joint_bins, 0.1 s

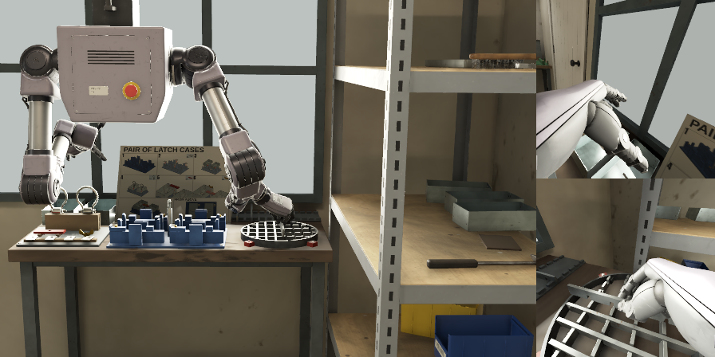R joints -41 23 109 -39 -55 138, 270 -471 59, 55 -4 -84, 1 -100 6, 0, tips 15 41 123, 21 55 125, 5 54 125, -12 43 56, -28 40 51. L joints -19 0 140 157 55 -105, 450 199 256, 75 -25 -61, -46 -86 -22, 96, tips 15 12 123, 26 -105 124, 5 -106 125, -16 -106 122, -40 -102 103. Torso joints 543. Base. Camera -1845 -381 589, 98 -2 -18, -2 -100 1

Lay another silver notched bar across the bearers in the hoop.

128 128 128 128 128 128 0 128 128 128 128 128 128 128 128 128 128 128 128 128 128 128 128 128 128 128 128 128 255 128 128 128 128 128 128 128 128 128 128 128 128 128 128 128 128 128 128 128
